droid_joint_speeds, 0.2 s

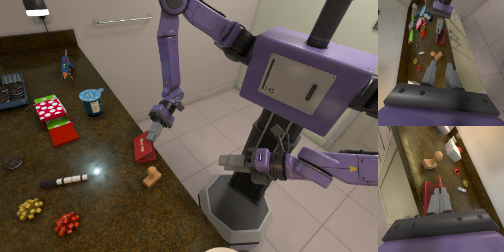R joints 135 39 -18 130 145 -73 -54, 467 -311 970, 87 32 -37, 47 -33 82, 4. L joints 115 45 54 122 -43 -11 76, 452 -18 1080, 20 -83 -52, -52 36 -77, 26. Torso joints 826. Camera 808 93 1525, -60 -43 -68, -64 76 9

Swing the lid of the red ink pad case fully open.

[0.25, -0.19, -0.13, 0.00, -0.27, 0.42, 0.48, 0.94, 0.00, 0.01, 0.00, 0.00, 0.00, 0.00, 0.00, 0.72, 0.000]
